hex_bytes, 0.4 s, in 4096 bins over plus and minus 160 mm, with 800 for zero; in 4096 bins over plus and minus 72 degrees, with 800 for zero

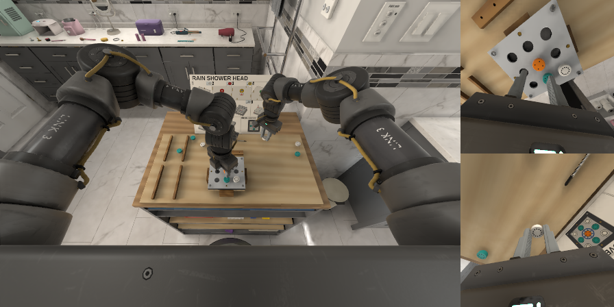R 181 597 534, 0 100 0, -70 0 71, 25. L -28 540 303, 0 100 0, 70 0 -71, 42. Base. Head 0 54. Camera 653, 0 81 58, 100 0 0

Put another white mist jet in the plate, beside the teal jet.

C3B7D167F800800800D4A93337781A8008008009F5800800800800800
